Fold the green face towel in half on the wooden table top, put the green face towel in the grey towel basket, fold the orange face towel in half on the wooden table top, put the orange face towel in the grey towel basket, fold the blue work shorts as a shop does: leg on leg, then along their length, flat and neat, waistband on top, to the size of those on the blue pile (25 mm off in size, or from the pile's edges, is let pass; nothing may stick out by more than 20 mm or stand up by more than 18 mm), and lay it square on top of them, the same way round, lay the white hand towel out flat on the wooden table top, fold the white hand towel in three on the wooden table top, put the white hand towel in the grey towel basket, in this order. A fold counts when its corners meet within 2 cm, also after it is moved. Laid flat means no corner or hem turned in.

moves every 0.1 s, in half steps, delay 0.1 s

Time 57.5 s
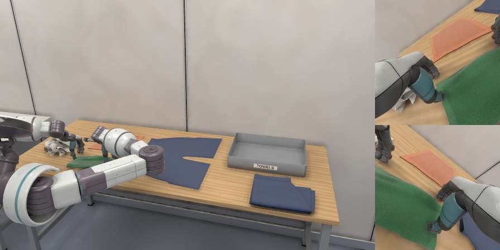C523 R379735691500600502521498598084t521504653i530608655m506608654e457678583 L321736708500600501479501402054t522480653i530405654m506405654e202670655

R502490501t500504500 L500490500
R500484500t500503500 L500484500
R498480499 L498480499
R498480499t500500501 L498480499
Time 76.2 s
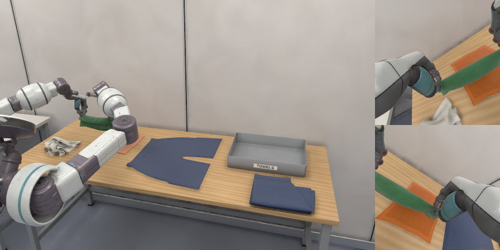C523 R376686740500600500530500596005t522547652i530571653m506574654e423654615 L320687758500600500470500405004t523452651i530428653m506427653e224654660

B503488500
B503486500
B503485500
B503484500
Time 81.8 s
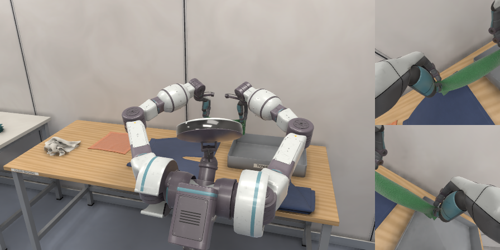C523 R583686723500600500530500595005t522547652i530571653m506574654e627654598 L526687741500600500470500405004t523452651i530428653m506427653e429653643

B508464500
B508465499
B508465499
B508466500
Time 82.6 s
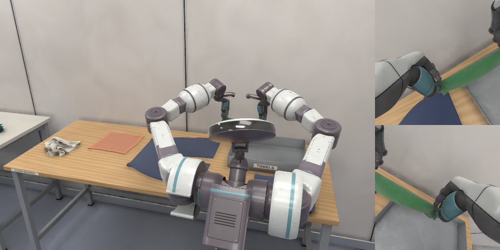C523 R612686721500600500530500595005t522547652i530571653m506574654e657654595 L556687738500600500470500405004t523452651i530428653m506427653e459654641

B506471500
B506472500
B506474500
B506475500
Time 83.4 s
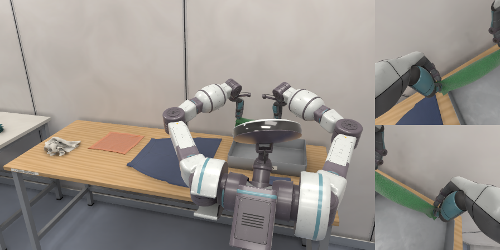C523 R635686719500600500530500595005t522547652i530571653m506574654e680654593 L578688737500600500470500405004t523452651i530428653m506427653e481653639

B504481500
B504482500
B504484500
B503485500
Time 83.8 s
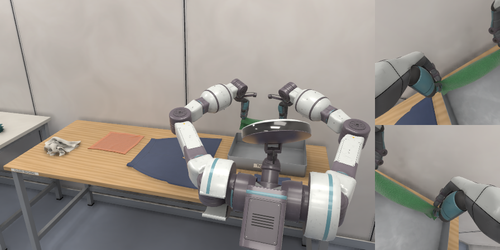C523 R642686718500600500530500595005t522547652i530571653m506574654e688654592 L586687736500600500470500405004t523452651i530428653m506427653e489654638

B503486500
B503488500
B503490500
B502491499
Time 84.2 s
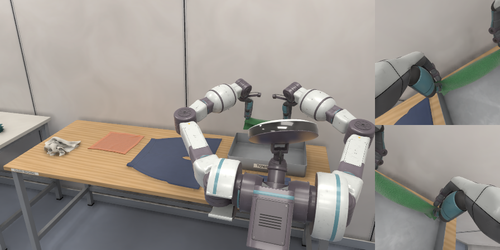C523 R647686718500600500530500595005t522547652i530571653m506574654e694654592 L591687735500600500470500405004t523452651i530428653m506427653e495653638

B501492500
B501493500
B501495500
B501496500
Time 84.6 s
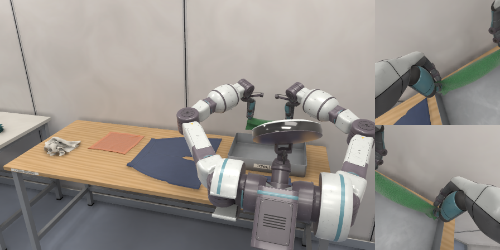C523 R651686717500600500530500595005t522547652i530571653m506574654e697654592 L595687735500600500470500405004t523452651i530428653m506427653e499654637

hold
hold
hold
hold
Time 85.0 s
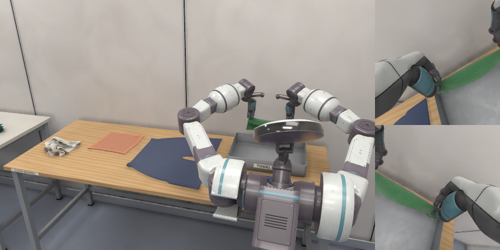C523 R652686717500600500530500595005t522547652i530571653m506574654e698654592 L596688735500600500470500405004t523452651i530428653m506427653e500654637

hold
hold
hold
hold
hold
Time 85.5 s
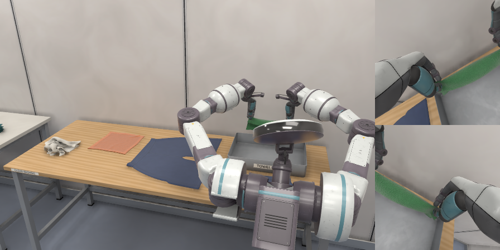C523 R652686717500600500530500595005t522547652i530571653m506574654e698654592 L596687735500600500470500405004t523452651i530428653m506427653e500654637

hold
hold
R499506504 L499506504
R499514509 L498514506
R497526515 L497526510
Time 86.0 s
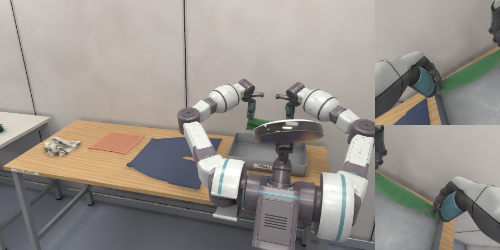C523 R652687718500600500530500595005t522547652i530571653m506574654e698654592 L595688735500600500470500405004t523452651i530428653m506427653e500654637

R497532518500498500500 L497532515500498500500
R497536518 L497536515
R498534516 L498536513500498500500
R498534513500498500500 L497536510
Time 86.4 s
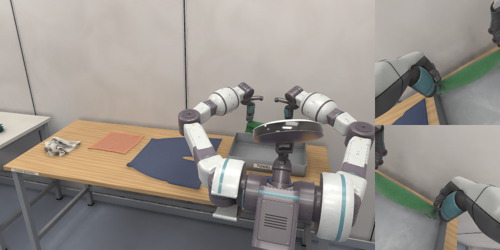C523 R651694721500600500529500596005t522547652i530571653m506574654e696658594 L595695738500600500470500404004t523452651i530428653m506427653e500656638

R497534510 L497534508
R498536506e499514504 L498534506502498501500
R499536504e503512500 L499536504
R502536501e504516501 L499538502
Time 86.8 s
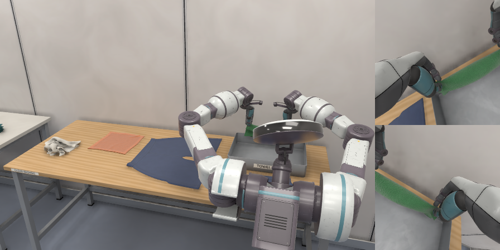C523 R651701723500600500528500596005t522547652i530571653m506574654e695661595 L594702740500600500472500404004t523452651i530428653m506427653e500659638

R502536501e504520501 L499538502
R500540500e504522501 L500540500
R498538499e504518501 L501536498
R500536497e504516501 L500536497
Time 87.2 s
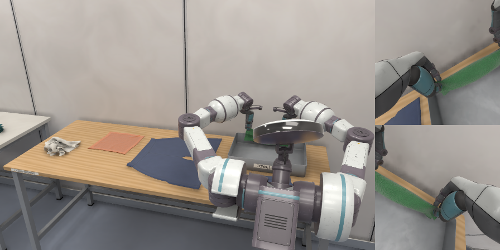C523 R651709724500600500529500596005t522547652i530571653m506574654e696665595 L594710740500600500472500404004t523452651i530428653m506427653e500662639

R498532496e506514499 L498530496
R495526486e513510492 L495524486
R492522474e521506485 L492522474
R492516467 L491518469e471512492
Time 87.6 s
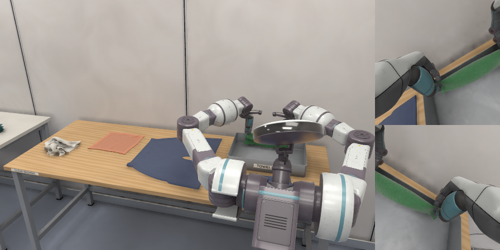C523 R650715722500600500529500596005t522547652i530571653m506574654e698668594 L594716738500600500472500404004t523452651i530428653m506427653e498665639

R490518466 L490520466
R491524469 L491524469
R491520471499498502500 L492520474498500499500
R491520471 L491518471
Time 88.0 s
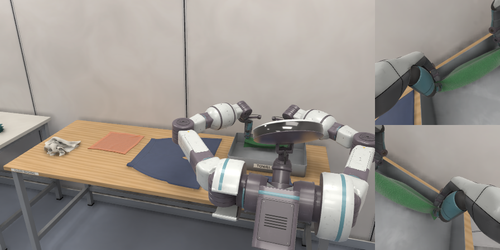C523 R648719715500600501528499596005t522547652i530571653m506574654e703670591 L592721731500600501472501404004t523452651i530428653m506427653e492667637

R491520471 L490520470
R491522471 L491520471
R493522472e515502489 L493524472
R493524472 L492524474
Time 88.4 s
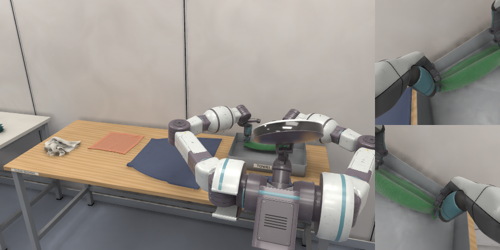C523 R647723710500600501528500596005t522547652i530571653m506574654e707672588 L590724726500600500472500404004t523452651i530428653m506427653e487668635

R493524472 L492526474
R492524474 L492524474
R492524474 L492524474e485512494
R492524477 L492524477e485514494
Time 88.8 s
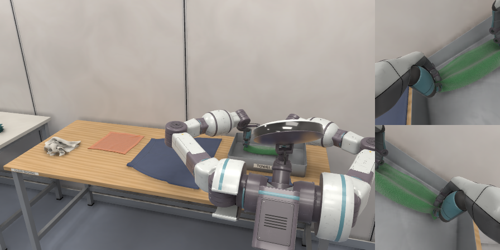C523 R645729703500600500528500596005t522547652i530571653m506574654e710674586 L588730720500600500472500404004t523452651i530428653m506427653e483670633

R494520481 L495522479e485514494
R496518485 L496516485
R498510489 L497510490
R499506494
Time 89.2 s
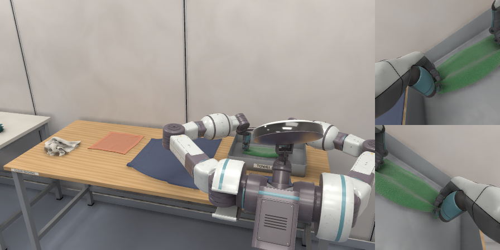C523 R644733700500600500528500596005t522547652i530571653m506573654e712676585 L587734716500600500472500404004t523452651i530428653m506427653e480672632

hold
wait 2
R498500499 L498500499
R498500496t500509497 L500500497t499495499i499504499
Rt500505498i500497499m500498499 L498500496t499497500i500503500m500500501
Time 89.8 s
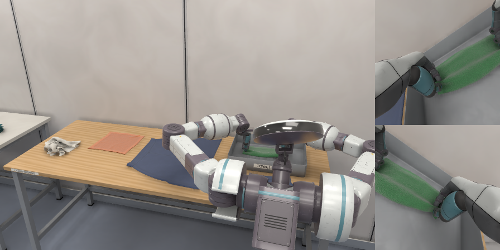C523 R644733699500600500528500596005t522547652i530571653m506573654e712676584 L587734716500600500472500404004t523452651i530428653m506427653e479672632

R500500497t499498500i500502500m500501500 L499500494t499498500i500502500m500499501
R499500494t499490501i500508501m500506501 Lt499501500i500501500m500498501
Rt499493502i500506502m500503501 L500500497t499505501i500498501
R498500496t499490502i500508502m500506501 L498500496t498511502i500493501m500494501
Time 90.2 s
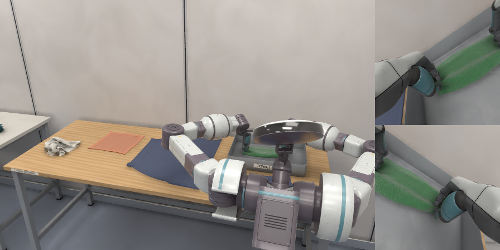C523 R643733698500600500528500596010t522544652i530573653m506575654e713676584 L587734715500600500472500404006t523453652i530428654m506426654e479672631

R498500496t500496501 L499500494t499507502i500496501m500498501
R498500496t500495500i499508500m500507500 L499498494t499508501i500494500m500496500
R500500497t500494500i499510500m500510500 Lt500507500i500493500m500494500
Rt500494499i499510499m500511499 L498500499t500509500i500491500m500491500
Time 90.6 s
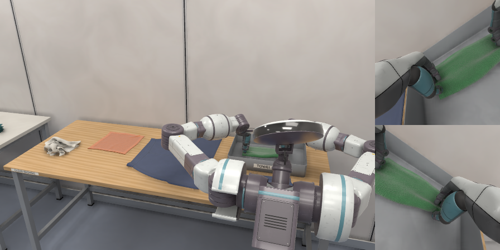C523 R643733697500600500528500596025t521536654i530581655m506581655e713676584 L587734714500600500472500404019t521462654i530422655m506422655e478672631

Ri500503500m500506500
Ri501499500m500499500 Lt500504500
Ri501497500
hold
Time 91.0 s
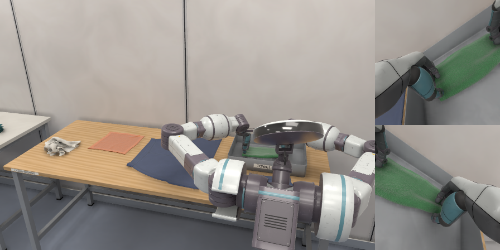C523 R643733697500600500528500596039t521530653i529589655m506590654e713676584 L586734714500600500472500404036t521470654i530414655m506413655e478672631

hold
R498488499e497486500 L501486498
R500472497 L501472498
R500452497 L500452497e497486498
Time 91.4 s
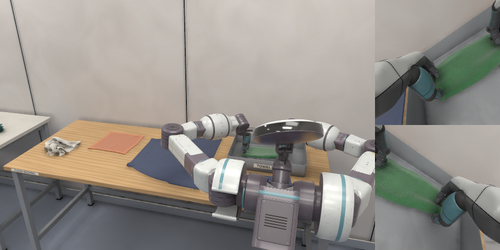C523 R643731697500600500528500596037t521530653i530587655m506587654e713675584 L587732714500600500472500404037t521471653i530413655m506413655e478671631

R499446494e501474498 L498446493
R497440490e500464497 L495440489
R496434485 L495434484
R494442474 L492442474e487478491
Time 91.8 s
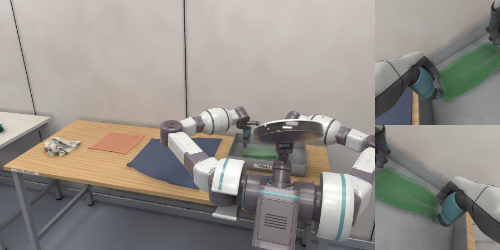C523 R643720696500600500528500596037t521530653i530587655m506587654e713669583 L586721712500600500472500404037t521471653i530413655m506413655e477667630

R492446470 L492446470e487482491
R490452466501502498500 L491452469502502501500e478488486
R488454462504504498500 L490454466503502500500
R486466458e509478487 L487466463503502500500
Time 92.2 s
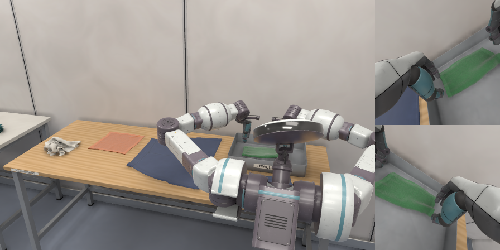C523 R641709690500600501528499596037t521530653i530587655m506587654e715664580 L585711707500600501471501404037t521471653i530413655m506413655e474663627

R487466461501502498500 L490466466504502498500
R490478466501502498500 L491478471503502500500
R493492475 L493492480500502500500e488504493
R497496490 L499496492
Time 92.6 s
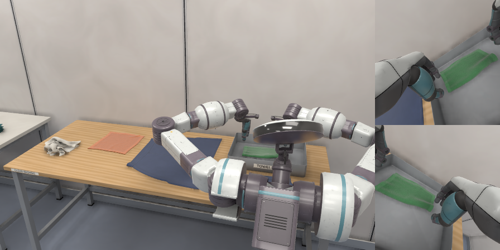C523 R639703682501600503530496595037t521530653i530587655m506587654e718660578 L582704699501600504470504405037t521471653i530413655m506413655e469660624

hold
hold
hold
hold
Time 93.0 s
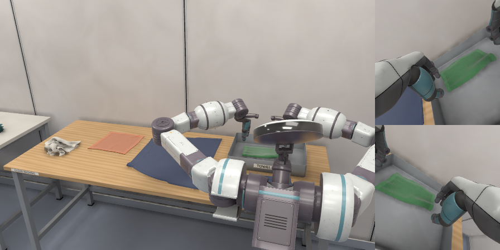C523 R638703680501600503530497595037t521530653i530587655m506587654e718660577 L582704698501600503469504405037t521471653i530413655m506413655e468661624

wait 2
B500501500
B500503500
B500505500
B500506500
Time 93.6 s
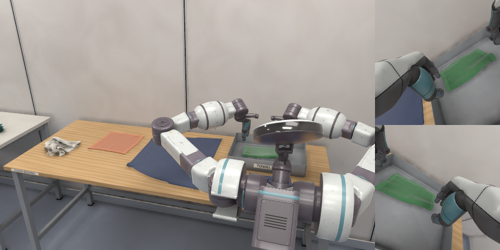C523 R638703680501600503530497595037t521530653i530587655m506587654e717660577 L582704698501600503469503405037t521471653i530413655m506413655e467661624

B500507500
B500509500
B500511500
B500512501
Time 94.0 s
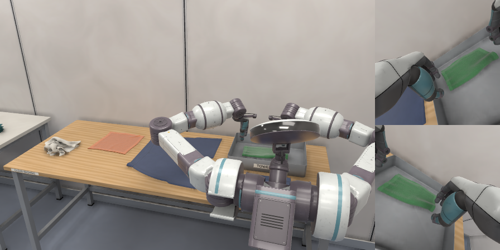C523 R635703681501600503530497595037t521530653i530587655m506587654e715660578 L579704699501600503469503405037t521471653i530413655m506413655e465661625

B500514501
B500515500
B499517500
B499518500
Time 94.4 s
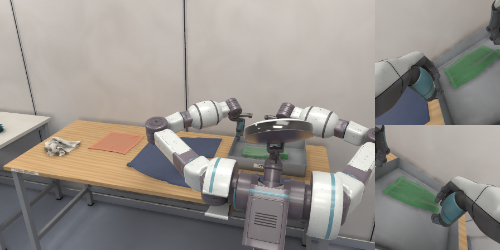C523 R630703683501600503530497595037t521530653i530587655m506587654e709660580 L573704701501600503470503405037t521471653i530413655m506413655e459661626

B500520501
B500521501
B500522501
B500523500
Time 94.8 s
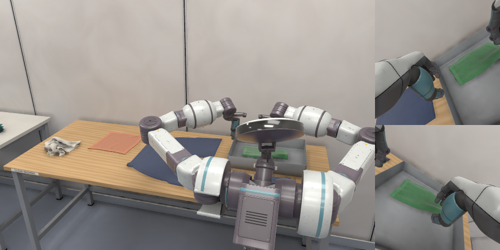C523 R621702686501600503530497595037t521530653i530587655m506587654e701660583 L565704703501600503470503405037t521471653i530413655m506413655e451661628

B500525500
B499526500
B499527501
B500529501
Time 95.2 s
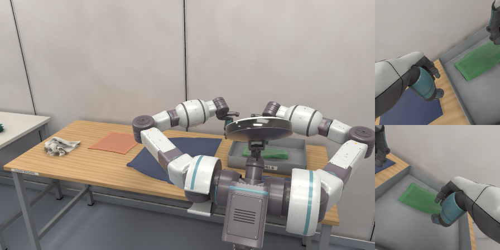C523 R612703689501600503530497595037t521530653i530587655m506587654e691660586 L555704706501600503470503405037t521471653i530413655m506413655e441661631

B500530501
B500531500
B499532501
B499533501
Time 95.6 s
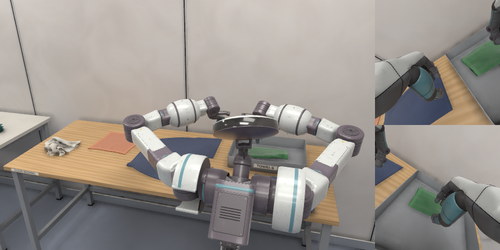C523 R599703692501600503530497595037t521530653i530587655m506587654e679660590 L543704710501600503470503405037t521471653i530413655m506413655e429661634

B499534501
B500535500
B500536500
B500536501
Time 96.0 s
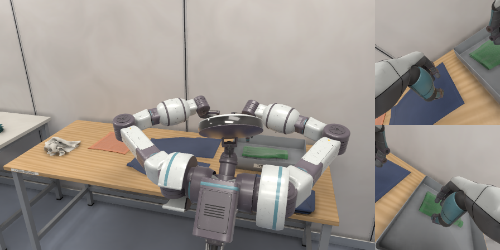C523 R585702696501600503529497596037t521530653i530587655m506587654e666660594 L529704714501600503470503405037t521471653i530413655m506413655e415661638

B499537501
B499538501
B499539501
B500540501
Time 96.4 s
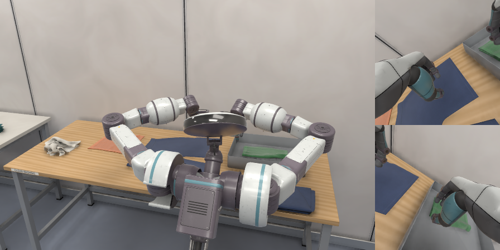C523 R572703700501600503529497596037t521530653i530587655m506587654e651660599 L516704718501600503470503405037t521471653i530413655m506413655e400661642

B500540501
B500541501
B499541501
B499542501
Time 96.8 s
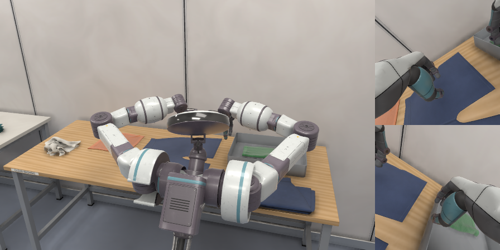C523 R556703705501600503529497596037t521530653i530587655m506587654e634660604 L499704723501600503471503404037t521471653i530413655m506413655e384661647

B499542501
B500543501
B500543501
B500543501
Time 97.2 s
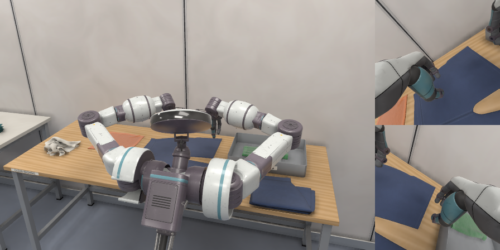C523 R536702711501600503529497596037t521530653i530587655m506587654e617660609 L479704728501600503471503404037t521471653i530413655m506413655e366661651

B499543501
B499543500
B499543500
B499543501
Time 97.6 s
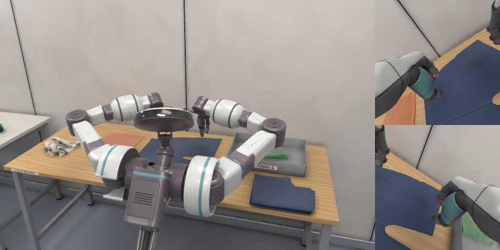C523 R518703716501600503528497596037t521530653i530587655m506587654e600660614 L462704733501600503471503404037t521471653i530413655m506413655e349661656

B500543501
B500543501
B499543501
B499543501
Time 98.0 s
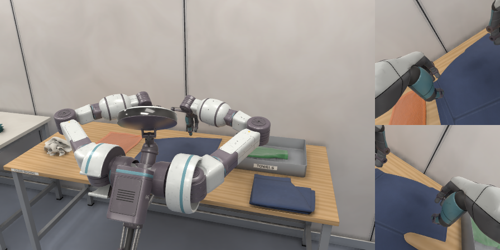C523 R501703721501600503528497596037t521530653i530587655m506587654e582660620 L444704738501600503471503404037t521471653i530413655m506413655e331661661

B499542501
B500542501
B500541501
B500541501
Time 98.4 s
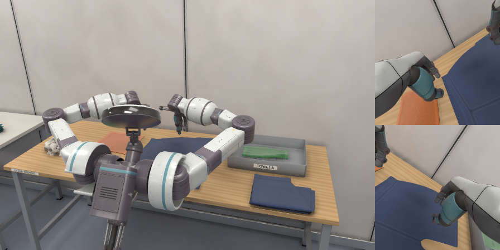C523 R483702726501600503528497596037t521530653i530587655m506587654e565660625 L426704742501600503472503404037t521471653i530413655m506413655e314661665

B499541501
B499540501
B499539501
B499539501
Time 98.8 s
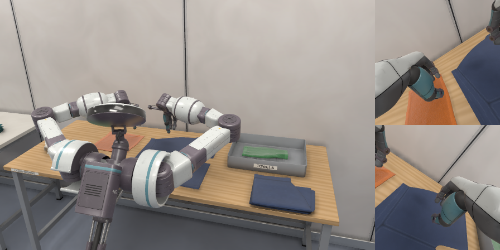C523 R466703731501600503528497596037t521530653i530587655m506587654e548660630 L409704747501600503472503404037t521471653i530413655m506413655e297661669

B500538501
B500537500
B500536501
B499536501
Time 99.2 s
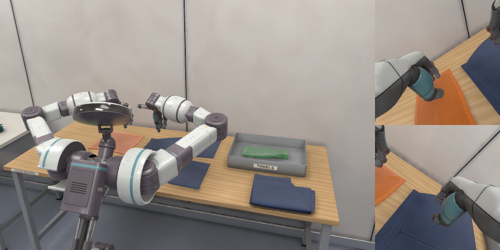C523 R450703735501600503527497596037t521530653i530587655m506587654e533660634 L393704751501600503472503404037t521471653i530413655m506413655e281661673

B499535501
B499534500
B500533501
B500531501
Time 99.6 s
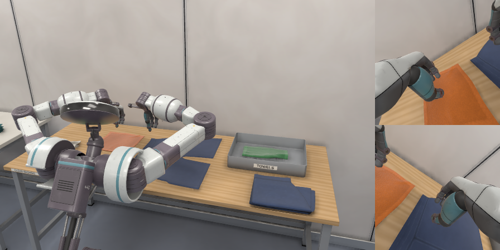C523 R437703738501600503527497596037t521530653i530587655m506587654e518660638 L380704755501600503472503404037t521471653i530413655m506413655e267661677

B500530501
B500529500
B500529500
B499527500
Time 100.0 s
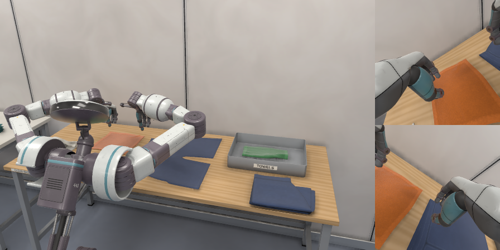C523 R423703743501600503527497596037t521530653i530587655m506587654e506660642 L366704759501600503473503404037t521471653i530413655m506413655e254661680

B499526501
B500524501
B500523501
B500522500
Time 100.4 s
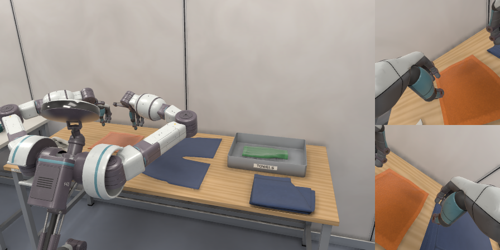C523 R412702745501600503527497596037t521530653i530587655m506587654e495660645 L355704761501600503473503404037t521471653i530413655m506413655e244661683

B499521500
B500519500
B500517501
B500516501
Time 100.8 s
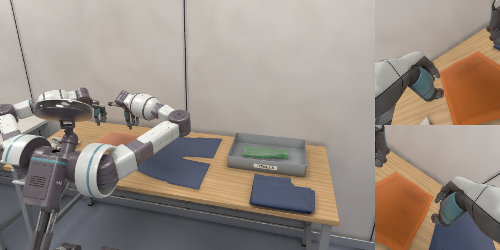C523 R404703748501600503527497596037t521530653i530587655m506587654e487660647 L348704763501600503473503404037t521471653i530413655m506413655e235661685

B499515500
B500513500
B500512500
B500510501
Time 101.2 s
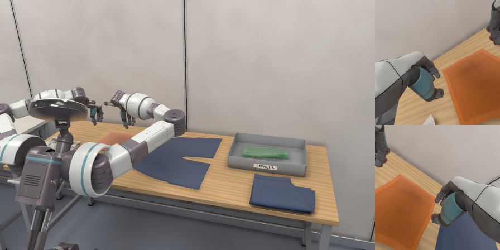C523 R397703749501600503527497596037t521530653i530587655m506587654e480660649 L340704765501600503473503404037t521471653i530413655m506413655e229661686

B500509500
B500507500
B500506500
B500504500
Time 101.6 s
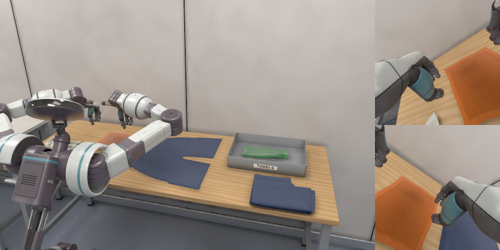C523 R393703750501600503527497596037t521530653i530587655m506587654e477660650 L337704766501600503473503404037t521471653i530413655m506413655e225661687

hold
hold
hold
R506508499 L504508501
